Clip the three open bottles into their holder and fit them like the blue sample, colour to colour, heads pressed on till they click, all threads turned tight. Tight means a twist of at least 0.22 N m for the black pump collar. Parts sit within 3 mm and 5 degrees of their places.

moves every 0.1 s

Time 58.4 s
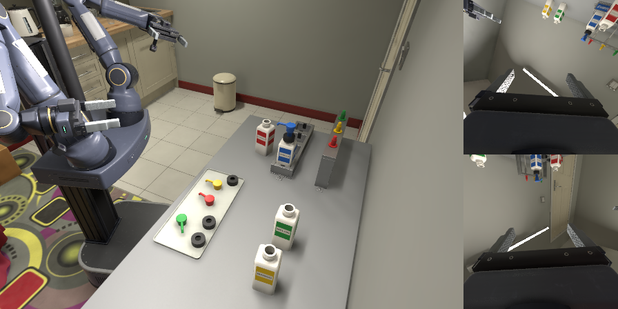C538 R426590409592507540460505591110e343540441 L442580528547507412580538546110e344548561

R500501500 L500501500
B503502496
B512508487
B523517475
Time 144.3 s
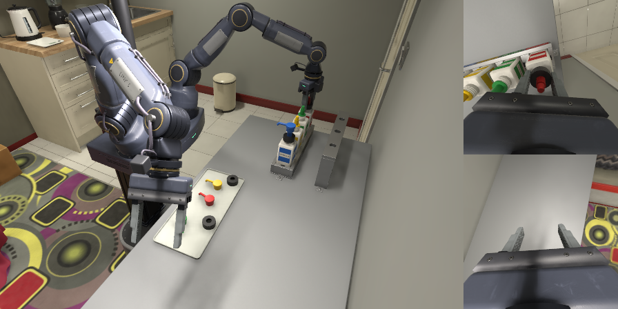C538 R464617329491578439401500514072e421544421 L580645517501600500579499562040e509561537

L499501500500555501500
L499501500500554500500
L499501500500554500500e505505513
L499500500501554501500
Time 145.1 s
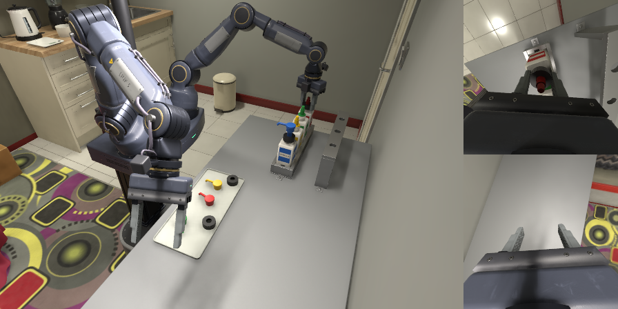C538 R464617329491578439401500514072e421544421 L581645516501600500556499417040e511563547

L499501500501553500500
L499501501501555500500
L499501501501556500500
L499501501501555500500e505507509
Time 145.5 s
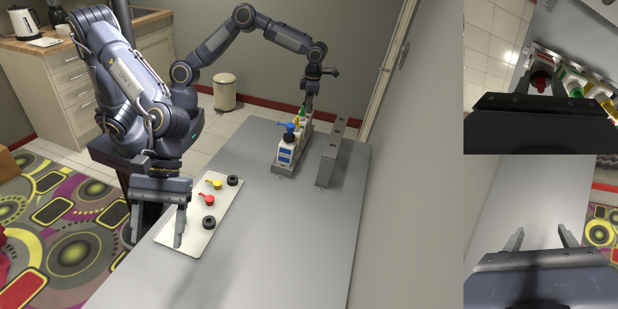C538 R464617329491578439401500514072e421544421 L580646516500600499479499402040e513565551

L499501501501554499500
L499500501501555499500
L499501500501555499500
L499501500501554499500
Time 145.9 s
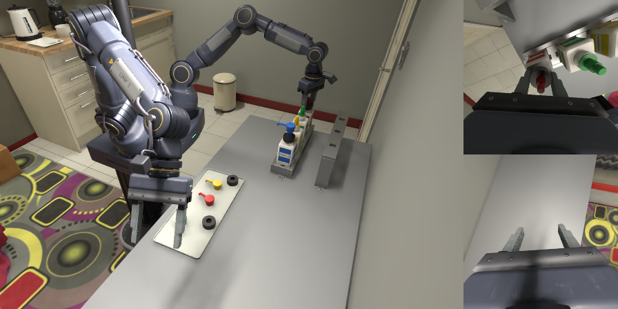C538 R464617329491578439401500514072e421544421 L580646516499600499414499449040e515568555

L500501501501554499500
L500501501500553499500
L500501501500554499500e504507509
L500501500500555499500
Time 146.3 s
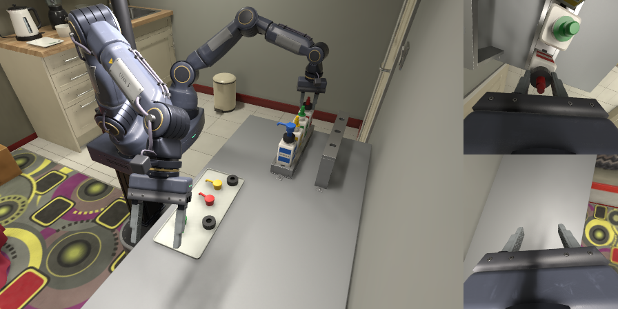C538 R464617329491578439401500514072e421544421 L580646516499600500404499526040e516571558

L500501500500555499500
L499501500499553499500
L499501500499554499500
L499501500499556499500
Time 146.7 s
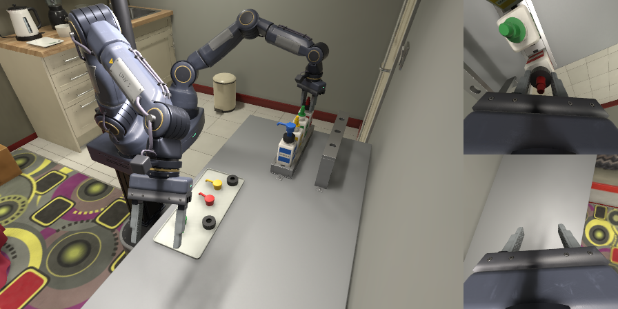C538 R464617329491578439401500514072e421544421 L580646517500600501454499589040e517573561

L499501500499554500500
L499501500499551500500e504509507
L499500500499532500500
L499500500499512500500
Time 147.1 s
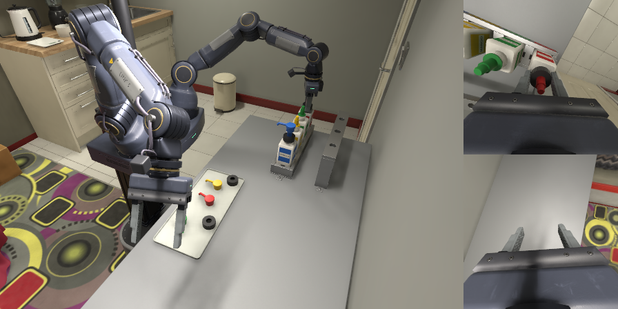C538 R464617329491578439401500514072e421544421 L580646517500600501518499598040e518576563

hold
hold
L499500500499502500514
hold
hold
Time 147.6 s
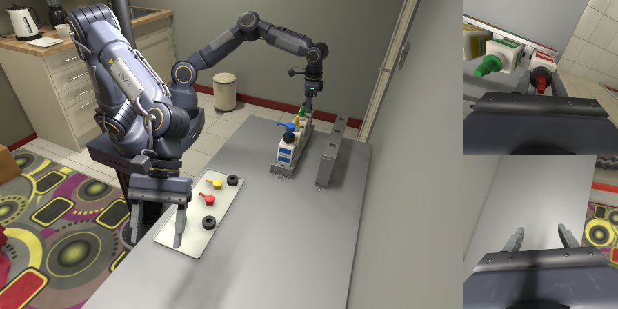C538 R464617329491578439401500514072e421544421 L580646516501600501519499598047e518576563

hold
L499501501
hold
L499496501
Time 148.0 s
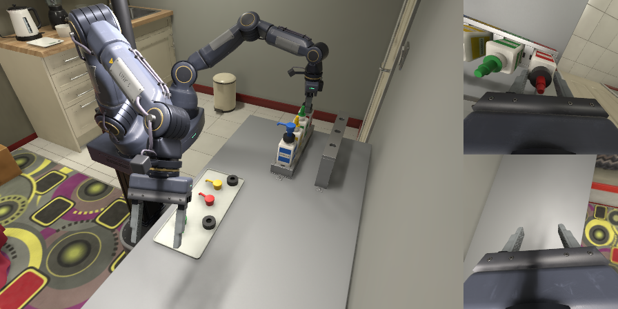C538 R464617329491578439401500514072e421544421 L581646516500600500521500598054e518576563

L499486500
L498472499
L497460499500499500500
L489459492500496502503
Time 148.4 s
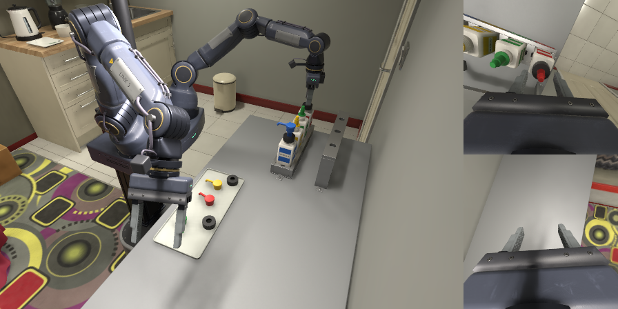C538 R464617329491578439401500514072e421544421 L580635516500600500520500598054e516572562

L476469480501490505500
L467481472501485508500
L464490469501483509500
L463495468500483509500
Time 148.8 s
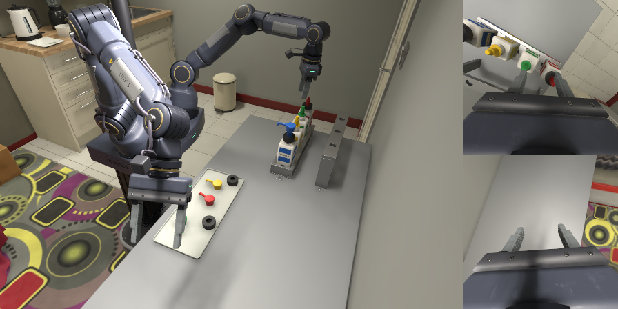C538 R464617329491578439401500514072e421544421 L568625505490600500501500600057e514567557

L463498468499484508500e500498491
L464499469499484508500
L463500468498483509500
L464500468498483508500
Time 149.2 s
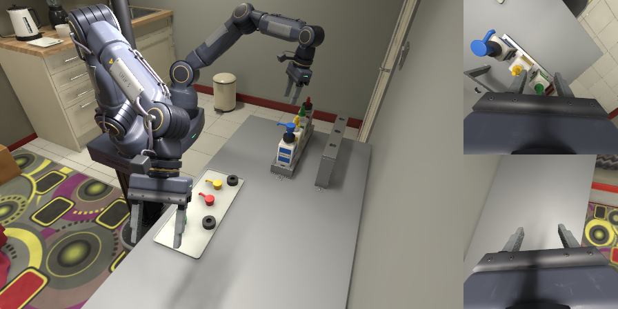C538 R464617329491578439401500514072e421544421 L553624491479598495476500597057e513566553

L464500467497483508500
L464500467497484508500
L465500467496484508500
L465499467495483508500
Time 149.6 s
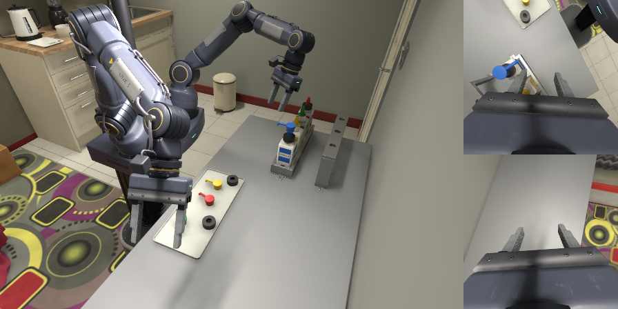C538 R464617329491578439401500514072e421544421 L537624476470594484453500588057e511563551

L465499468495483507500
L465499467495484506500
L466499467494484506500
L467501467494484506500
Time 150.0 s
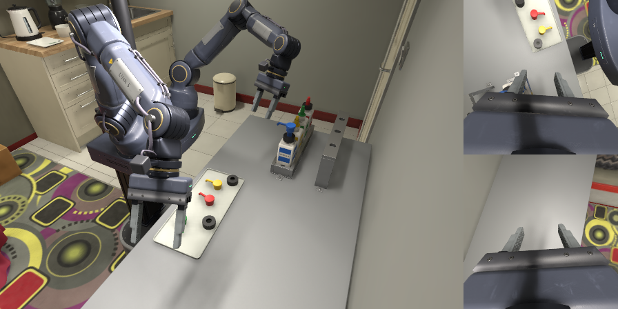C538 R464617329491578439401500514072e421544421 L523623462467589470433500574057e509560550

L467504467493483506500
L467510467493483505500
L468519468493484505500
L472530472493486504500
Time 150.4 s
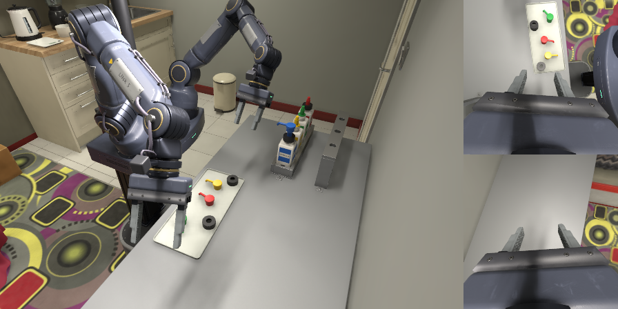C538 R464617329491578439401500514072e421544421 L509628447469583454417500555057e507558547

L478540478494489503500
L486547485496493501500
L492553492498496501500
L497554498499498500500
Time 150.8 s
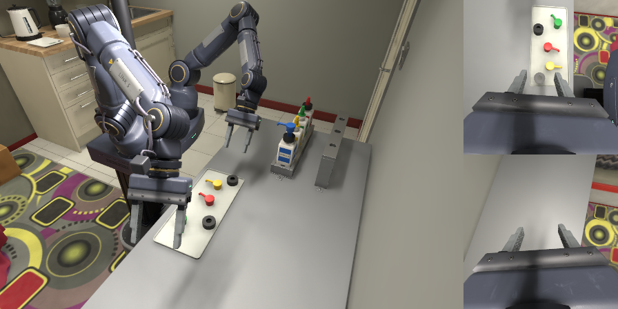C538 R464617329491578439401500514072e421544421 L502647439473579446410500545057e512564540

L500551501
L499544502
L499531501
L500519501
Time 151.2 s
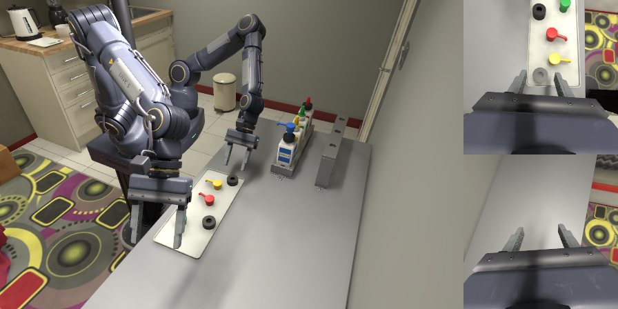C538 R464617329491578439401500514072e421544421 L502665439473579445410500544057e518573535

L500508501
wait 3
L500501501
hold
hold
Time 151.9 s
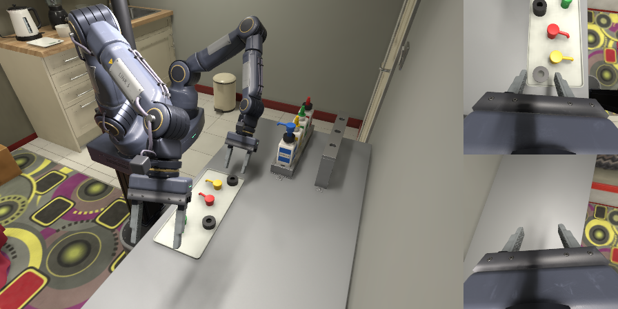C538 R464617329491578439401500514072e421544421 L502667439473579445410500544057e519574534

hold
L497506497
L495512493
L494518493
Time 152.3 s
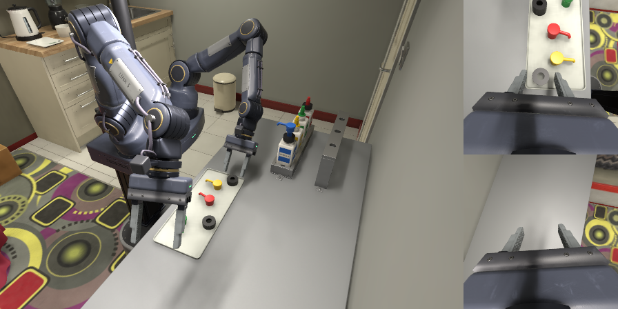C538 R464617329491578439401500514072e421544421 L501671437473579445410500544057e519575532

L496520496500500500492
L498516498
L499511500
hold
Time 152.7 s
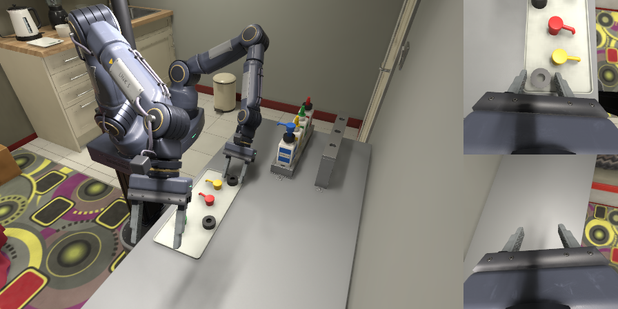C538 R464617329491578439401500514072e421544421 L500677436473579445410500544055e521579528

hold
hold
L499501501500500500460
L499501501500500500460
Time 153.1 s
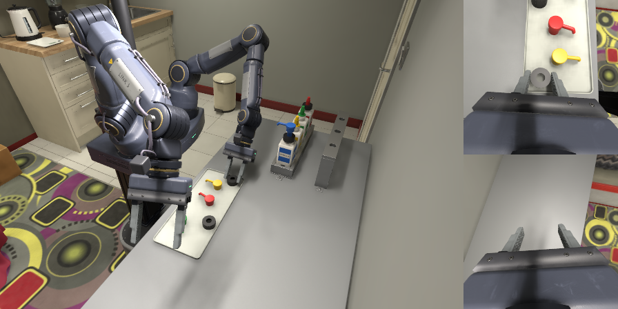C538 R464617329491578439401500514072e421544421 L500677436473579445410500544041e521580528

L500501501499500500490
L500501501499500500490
L500496502500500500490
L501487504
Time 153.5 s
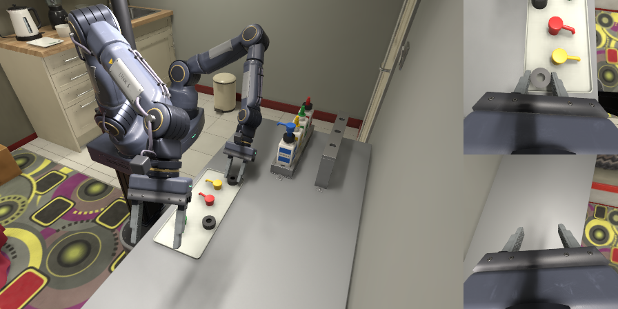C538 R464617329491579439401500514072e421544421 L500675437473579445410500544041e521579529

L504476510500499500500
L511468521500498500500
L518464528500496500500
L522463532500494500500
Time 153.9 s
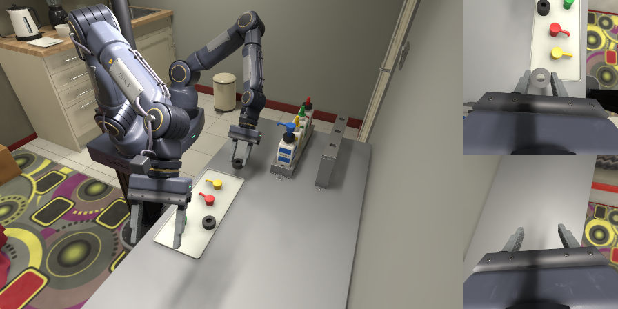C538 R464617329491578439401500514072e421544421 L506661446476579444408501540041e517571540

L526465532500491500500
L530467532500488500500
L533470531500485501500
L535473530500483501500
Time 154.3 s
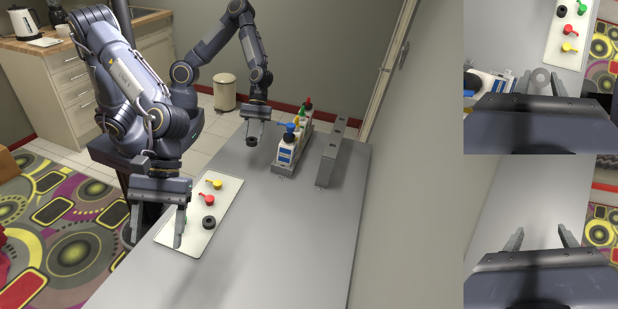C538 R464617329491578439401500514072e421544421 L520647459487579440402500521041e508561557

L535478527500482500500
L535481525500482500500
L535483525500481500500
L534485524500481500500
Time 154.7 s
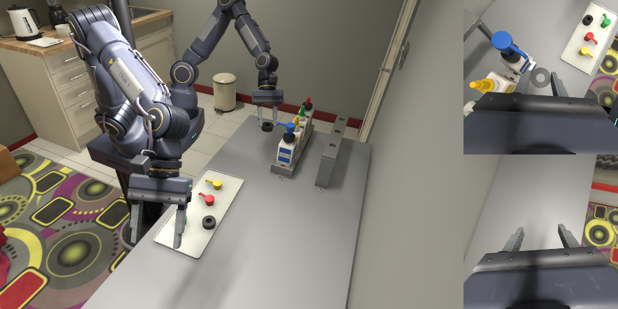C538 R464617329491578439401500514072e421544421 L535638470504579439400500493041e499554564

L535485524500481499500
L534485524500481499500
L534484524500481500500
L534484524500481500500
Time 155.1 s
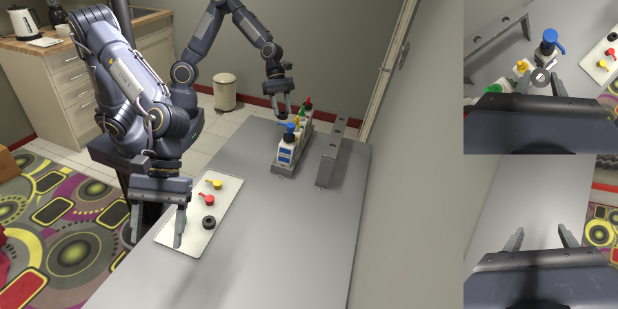C538 R464617329491578439401500514072e421544421 L550631480521579442406500465041e492550566

L534486525500481500500
L533487525500481500500
L532489525500482500500
L531492524500482499500
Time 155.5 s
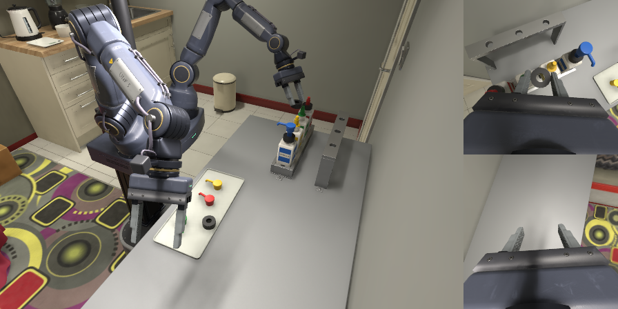C538 R464617329491578439401500514072e421544421 L565626491536579450419499441041e488548565

L526498520500485499500
L518504514500490500500
L510507508500494500500
hold
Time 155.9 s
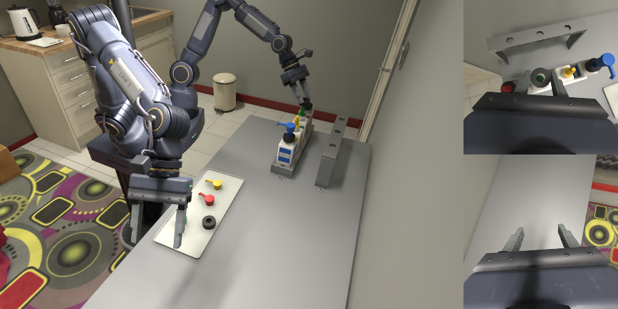C538 R464617329491578439401500514072e421544421 L572627496542579456428499430041e489548564

L499501501
hold
hold
L499507500
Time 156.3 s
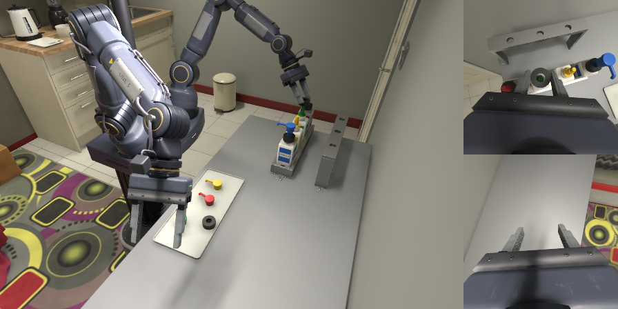C538 R464617329491578439401500514072e421544421 L572627496543579456428500430041e489548564

L499512499
L499516500
L499518500
L499519501
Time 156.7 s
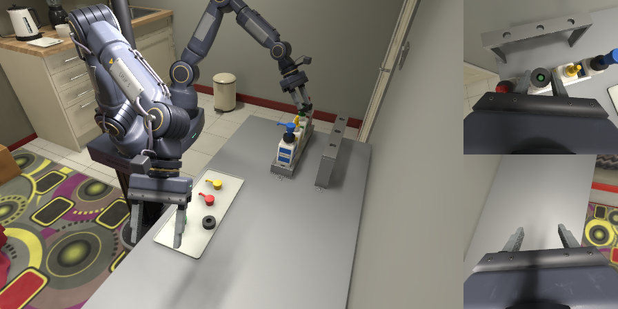C538 R464617329491578439401500514072e421544421 L572634496543579456428500430041e492549563

L499520501
L498513501
hold
hold
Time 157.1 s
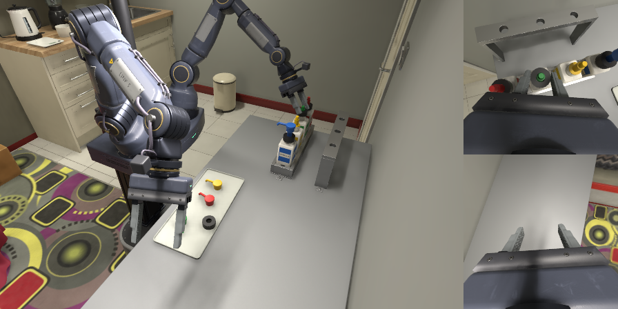C538 R464617329491578439401500514072e421544421 L571638496543579456428500430041e494550562

hold
L500501500
L501502500
L501505500
L500508500500501500500
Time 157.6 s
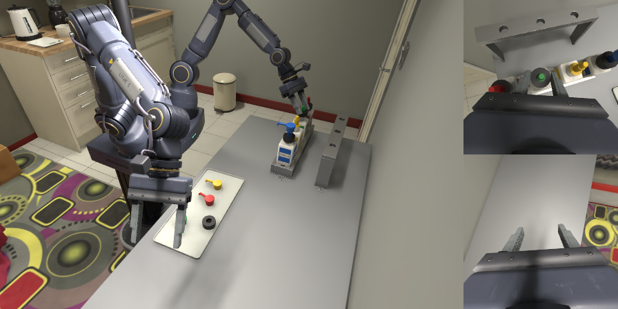C538 R464617329491578439401500514072e421544421 L572639496543579456428500431041e495551562

L499507500500508500500
L498503500500516500500
L498503500500520500500
L498503500500520500500
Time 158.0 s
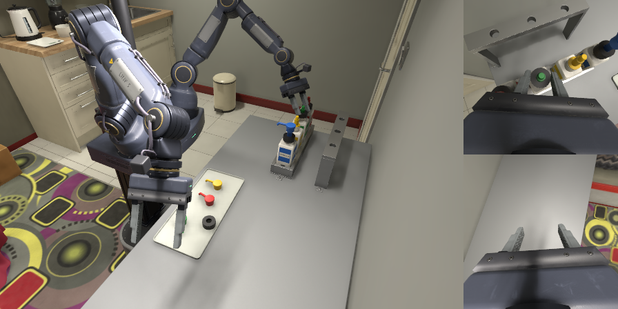C538 R464617329491578439401500514072e421544421 L572640495533579448416500445041e499556569

L498503500500520500500
L498503500500519500500
L498503500500520500500e515521512
L498503500500519500500
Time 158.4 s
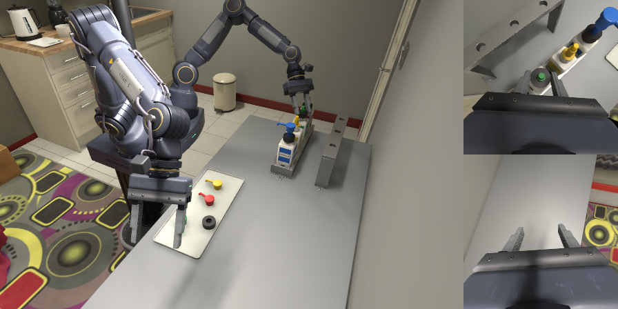C538 R464617329491578439401500514072e421544421 L571640495517579441404500472041e504564575

L499503501500512500500
L499503501
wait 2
L499503501500500500513
hold
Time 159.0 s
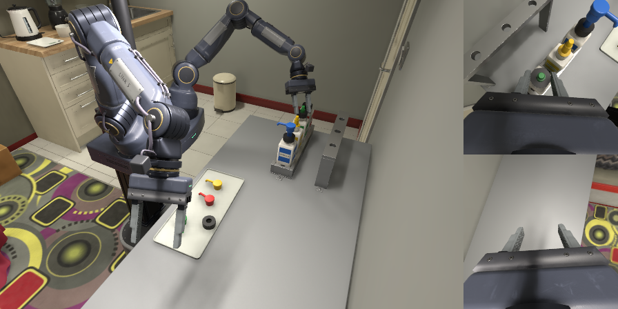C538 R464617329491578439401500514072e421544421 L571640495511579439402500482041e507567576

hold
hold
hold
hold
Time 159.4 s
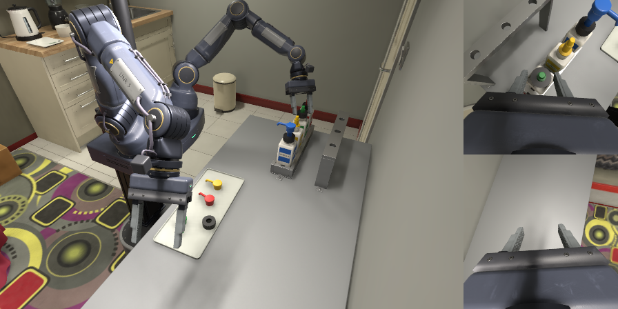C538 R464617329491578439401500514072e421544421 L571641495511579439402500482054e507567576

L498500500504499501500
L499501500511496502500
L499502500518490504500
L499504502523481507500
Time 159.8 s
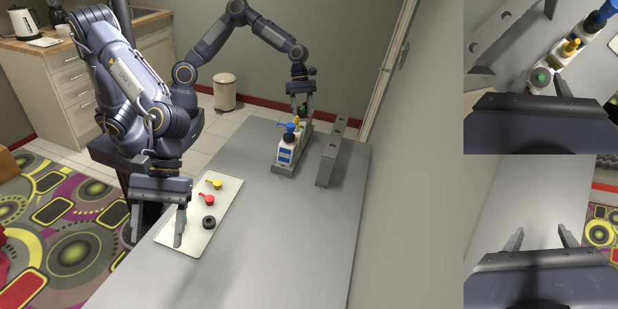C538 R464617329491578439401500514072e421544421 L571642496512589457404499472054e506563569

L500504503524472509500
L499505503523463512500
L499505503521455515500
L498505503516450515500
